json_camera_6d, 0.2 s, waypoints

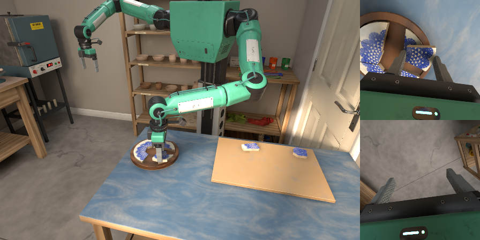R -549 -315 1351, 1 88 48, 83 27 -50, 110. L -79 138 902, 1 88 48, -4 48 -87, 58. Base. Camera 611, -1 -88 -48
{"right": {"position": [-0.549, -0.315, 1.351], "rotation": [0.564, -0.404, 0.720, 0.826, 0.266, -0.497], "gripper": 0.110}, "left": {"position": [-0.079, 0.138, 0.902], "rotation": [0.999, 0.010, -0.039, -0.038, 0.484, -0.874], "gripper": 0.058}, "base": [0.000, 0.000, 0.000]}

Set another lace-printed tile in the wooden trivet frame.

{"right": {"position": [-0.548, -0.316, 1.350], "rotation": [0.564, -0.402, 0.722, 0.826, 0.267, -0.497], "gripper": 0.110}, "left": {"position": [-0.113, 0.138, 0.911], "rotation": [1.000, 0.008, -0.030, -0.030, 0.479, -0.877], "gripper": 0.051}, "base": [0.000, 0.000, 0.000]}
